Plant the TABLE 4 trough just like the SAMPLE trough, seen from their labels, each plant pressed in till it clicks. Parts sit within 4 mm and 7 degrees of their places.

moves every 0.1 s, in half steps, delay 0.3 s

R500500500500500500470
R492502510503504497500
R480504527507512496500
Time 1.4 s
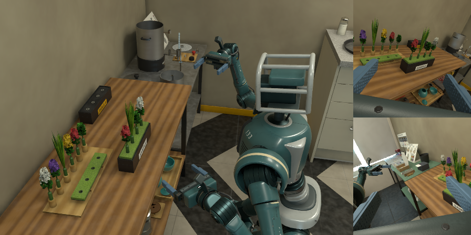C534 R533668596441511420420505560110e594731641 L502697462443511581582496558110e579748400

R467506546511520493500
R457510561514526489500
R449510571517530484500
R447510574517532484500
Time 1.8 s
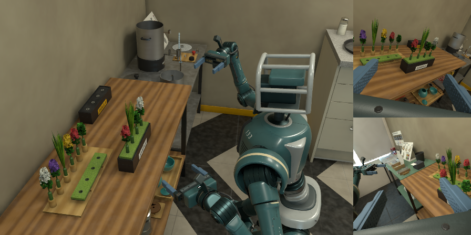C534 R531669600437515424424505564085e595730642 L502697462443511581582496558110e579748400

R447512576517532484500
R447512576514532482500
R447512576514532480500
R447510576512532481500
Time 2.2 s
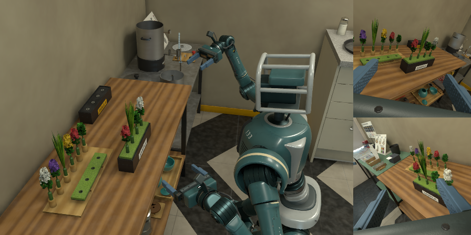C534 R520671614425531441439504579080e597721645 L502697462443511581582496558110e579748400

R447510576510532481500
R447512576510532479500
R447512576510532479500
R447510576509532477500
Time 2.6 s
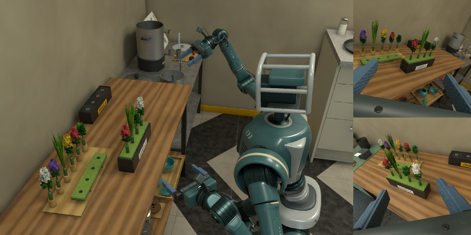C534 R509673630420547463459503591080e594712646 L502697462443511581582496558110e579748400

R452510570508528480500
R457510561504526483500
R464508549503522485500
R474504537501516487500
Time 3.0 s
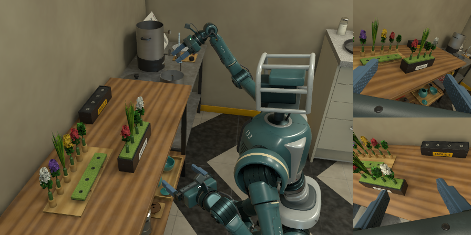C534 R498676646423562485481501598080e585703644 L502697462443511581582496558110e579748400

R484502520503510493500
R492502508
hold
hold
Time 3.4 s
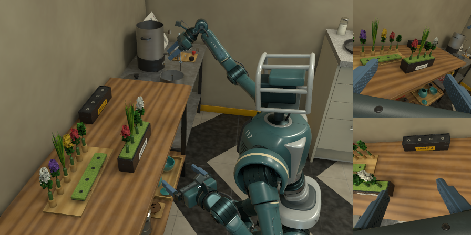C534 R491677656428570496495500600080e578696641 L502697462443511581582496558110e579748400

hold
hold
Re518488506
Re529478510
R502498500498500500500e531474509
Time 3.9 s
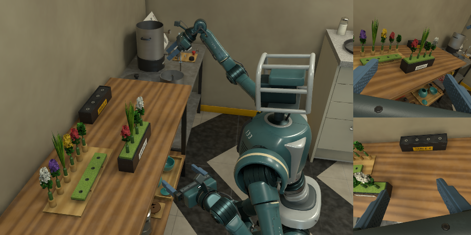C534 R491678656428570497496499600080e577695640 L502697462443511581582496558110e579748400

Re530472507
R500500500e528472506
R500500500e523476503
Re521474501
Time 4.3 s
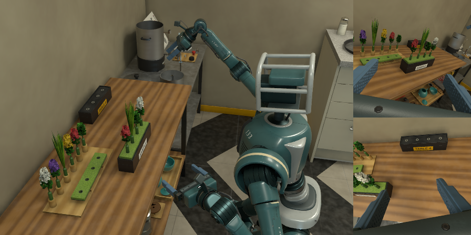C534 R491677656428570497496500600080e582692642 L502697462443511581582496558110e579748400

R500502500e523472501
Re525470501
Re522470499
Re518470496
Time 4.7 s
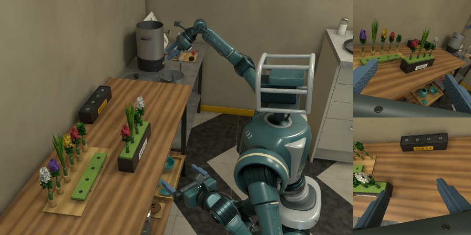C534 R491678656429570497496500600080e587686643 L502697462443511582582496558110e579748400

R500500500e515472494
R500500500e515472494
R500500498e513474495
Re513472493
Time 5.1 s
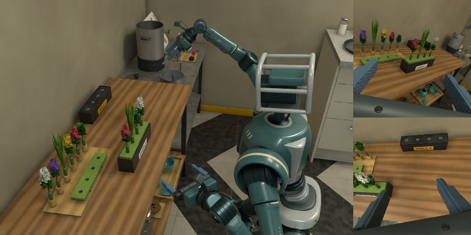C534 R491678656428570497496500600080e592680642 L502697462443511581582496558110e579748400

Re512466489
R500500500e512470489
Re509470488
hold
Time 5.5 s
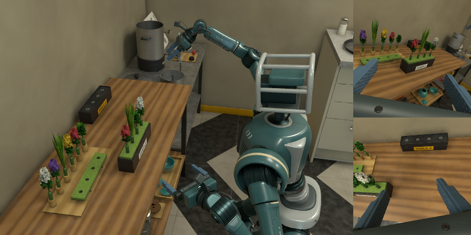C534 R491678656428570497496500600080e595674641 L502697462443511581582496558110e579748400

hold
hold
hold
B500499502
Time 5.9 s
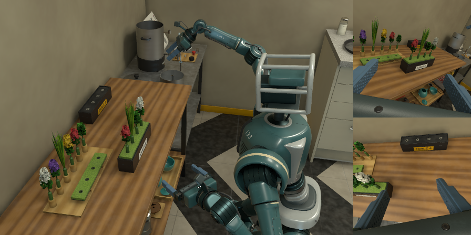C534 R491677656428570498496499600080e597668639 L502697462443511581582496558110e579748400

B499497505
B499494510
R500500500498500500500 B499491515
B498488520
B497485524
B497482529
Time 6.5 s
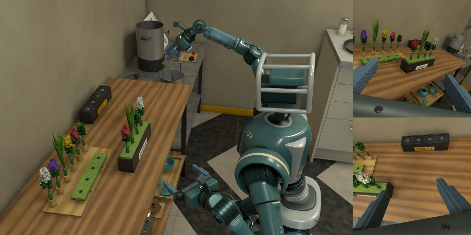C534 R489677656428570497495499600080e596669639 L503697462442511581581496559110e581748400

B497480533
B497478537
B497476540
B496473544
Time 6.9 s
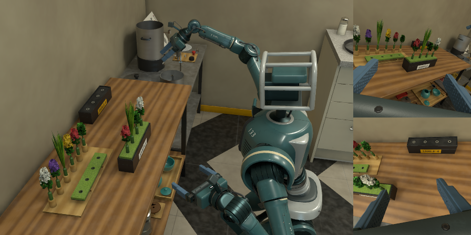C534 R483677653429570491488500599080e590669644 L510697460436511576577496564110e592748405

B496471548
B496469551
B496467554
B496465556
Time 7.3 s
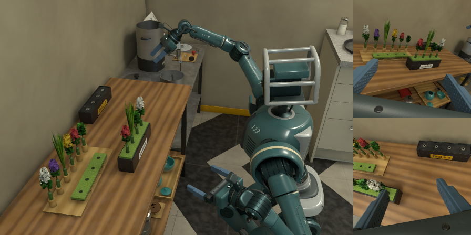C534 R471677647430570483476500597080e579669651 L522697459428511568568496573110e610748413

B495464559
B495463561
B495462563
B496460565
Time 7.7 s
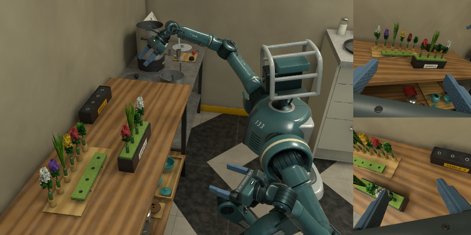C534 R458677637434570472461500592080e564669658 L537697459418511556556496583110e632748429

B496460565
B495460566
B495459567
B495459568
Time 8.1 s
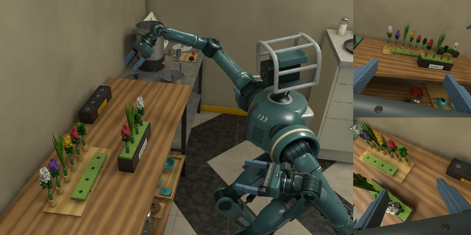C534 R444677623440570460444500583080e544669663 L555697463409511540539496592110e654748450

B495459568
B495459567
R500500500 B496460565
B496460565
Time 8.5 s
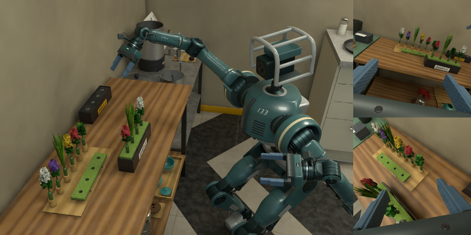C534 R433677605450570449429500570080e523669665 L573697471403511521520496598110e672748478

B495462563
B495463561
B496464559
B496465557
